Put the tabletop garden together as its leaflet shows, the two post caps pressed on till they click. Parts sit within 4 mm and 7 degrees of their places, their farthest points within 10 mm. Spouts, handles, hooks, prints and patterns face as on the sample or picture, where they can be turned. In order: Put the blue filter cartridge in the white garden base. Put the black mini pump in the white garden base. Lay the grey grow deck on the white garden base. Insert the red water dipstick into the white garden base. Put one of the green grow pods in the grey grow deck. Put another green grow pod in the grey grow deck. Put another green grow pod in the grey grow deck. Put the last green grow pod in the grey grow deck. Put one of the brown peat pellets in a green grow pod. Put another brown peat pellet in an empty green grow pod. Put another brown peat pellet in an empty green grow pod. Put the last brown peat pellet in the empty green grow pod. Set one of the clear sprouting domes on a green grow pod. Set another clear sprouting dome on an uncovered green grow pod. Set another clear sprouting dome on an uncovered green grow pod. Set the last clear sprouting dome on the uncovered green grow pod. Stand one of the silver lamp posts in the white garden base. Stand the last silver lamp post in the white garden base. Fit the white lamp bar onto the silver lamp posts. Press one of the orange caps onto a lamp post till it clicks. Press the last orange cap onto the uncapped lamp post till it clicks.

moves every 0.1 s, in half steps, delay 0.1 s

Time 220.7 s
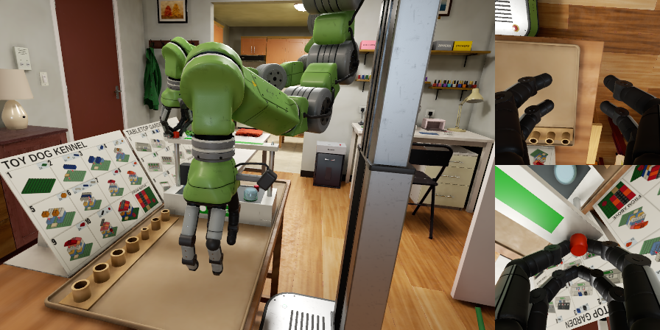C517 R440548491487597521413500450013t518487645i518516645m482505645r482495645e519502503 L488566345500600500479500402060t518538646i518462646m482462646r482538646e533518407

Rt500506498i500489497m500490496r500510496
Rt500499500i500499500m500500501r500501500
Ri500501500m500501500r500499500
R503500502t500499499i500501499m500501499r500499499
Rt500499500i500502500m500501499r500499499
Rt500494500i500505500m500506500r500493500
Rt500490501i500509501m500514501r500486501
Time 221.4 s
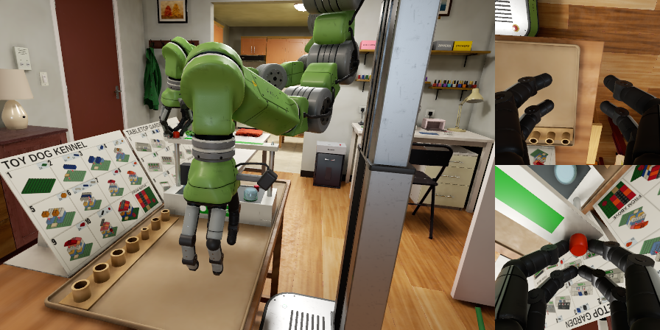C517 R440548491487597521413500450020t518483645i518520646m482508646r482492645e520502503 L488566345500600500479500402060t518538646i518462646m482462646r482538646e533518407

Rt500492501m500514501r500486501
Rt500497501i500507501
Rm500505500
Ri500504501
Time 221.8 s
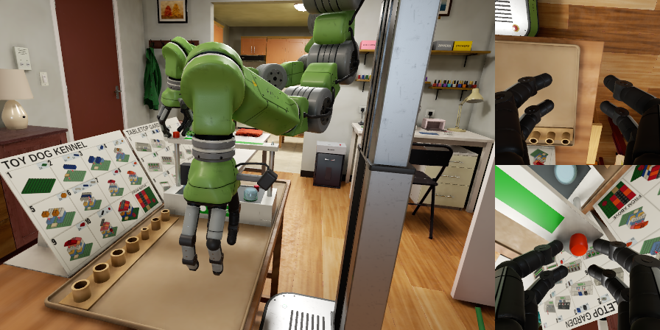C517 R440547491487597521413500450035t518476646i518528647m482522647r482478646e519502503 L488566345500600500479500402060t518538646i518462646m482462646r482538646e533518407

Rt500501500i500497500r500499500
Rt500503499i500495499m500495498r500504499
Rt500504499i500493498m500494498r500506498
Ri500495499
Rt500498501i500499501m500504501r500496501
R503492502
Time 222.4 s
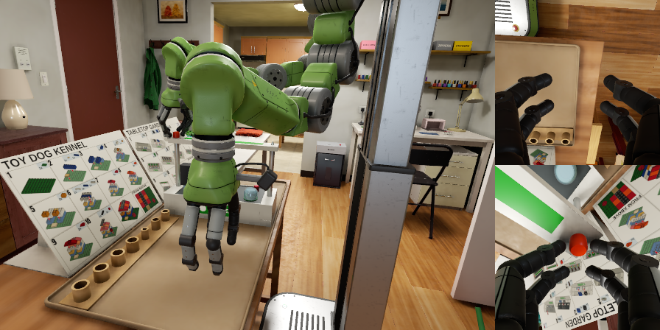C517 R440548491487597521413500450026t518480646i518522645m482518645r482482645e519502503 L488566345500600500479500402060t518538646i518462646m482462646r482538646e533518407

R503480502
R503466502498500499500
R503452502
R502452501
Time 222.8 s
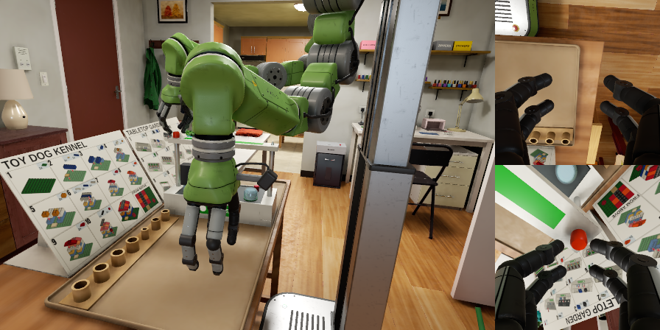C517 R440542491488597521414500450030t518477647i518523647m482523646r482477647e519499503 L488566345500600500479500402060t518538646i518462646m482462646r482538646e533518407

R502466501
R503482502
R503494502
hold
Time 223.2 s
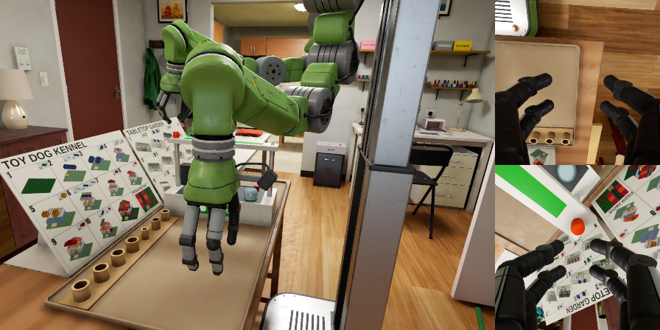C517 R440536491488597521414500450030t518477647i518523647m482523646r482477647e518496502 L488566345500600500479500402060t518538646i518462646m482462646r482538646e533518407

hold
Re504490500 B496500500
B484500500
B468500500
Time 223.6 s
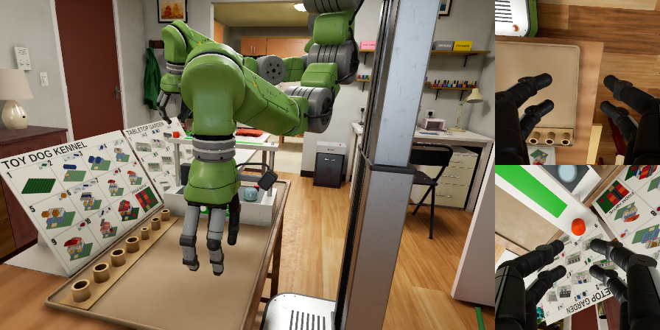C517 R442537490489597520413500450030t518477647i518523647m482523646r482477647e521495502 L491567345501600500479500402060t518538646i518462646m482462646r482538646e535518406

B455499500
R521488496 B449499500
B451500500
B459500500
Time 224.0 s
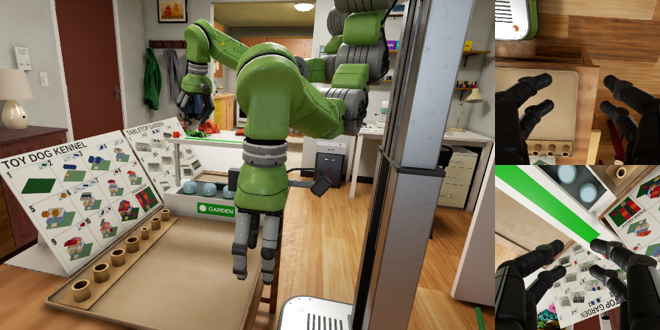C517 R467535484487597521413499450030t518477647i518523647m482523646r482477647e542496497 L515566339499600500479500402060t518538646i518462646m482462646r482538646e556518401

B474500500
B490499500
B500493500
B503482500
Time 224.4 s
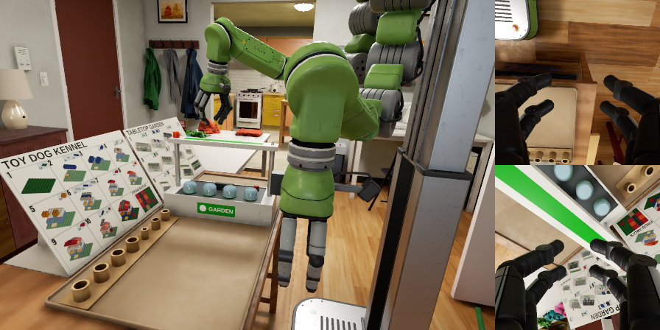C517 R469537485488597521413500450030t518477647i518523647m482523646r482477647e548495496 L517567339500600501479501402060t518538646i518462646m482462646r482538646e562518401

B502470500
B500459500
B499450499
B499443499
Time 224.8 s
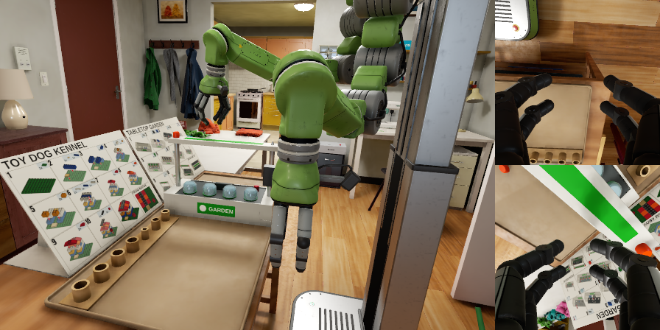C517 R475536505488597521413500450030t518477647i518523647m482523646r482477647e552496513 L523566359500600500479500402060t518538646i518462646m482462646r482538646e567518418

B500438499
B500437499
B501437499
B501439499
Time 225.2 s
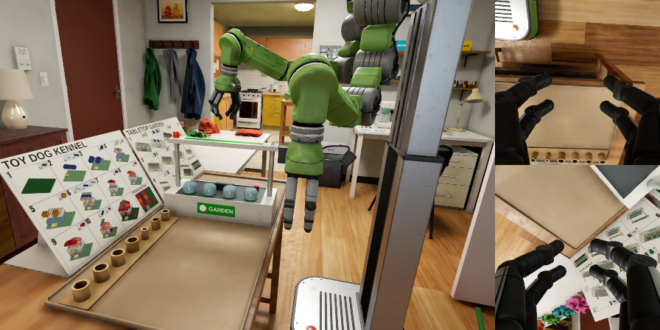C517 R481536532488597521413500450030t518477647i518523647m482523646r482477647e559495540 L528567386500600500478500402060t518538646i518462646m482462646r482538646e573518444

B501444500
B500452500
B500460499
B500470499
